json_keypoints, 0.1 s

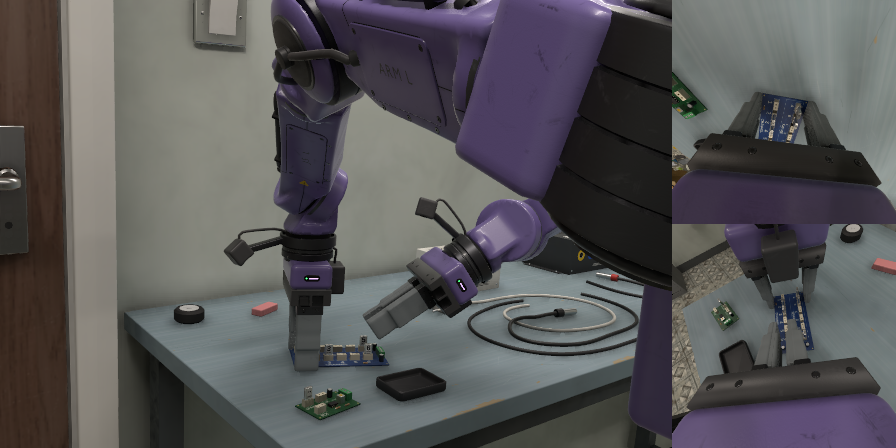R 560 -12 852, 35 74 -58, 91 -42 1, 13. L 610 67 812, 0 0 -100, 90 -43 0, 59. Camera -65 513 1125, 80 -58 -18, -58 -81 5
{"right": {"points": [518.3, -101.2, 921.3, 545.1, -5.5, 852.2, 574.6, -19.2, 852.4]}, "left": {"points": [609.6, 66.0, 932.1, 645.5, 49.6, 812.1, 574.2, 83.5, 812.1]}}

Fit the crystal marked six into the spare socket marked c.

{"right": {"points": [519.0, -97.6, 910.9, 547.5, -2.6, 841.9, 573.9, -15.1, 841.8]}, "left": {"points": [609.4, 66.1, 926.9, 641.2, 51.6, 807.1, 578.7, 81.4, 806.8]}}
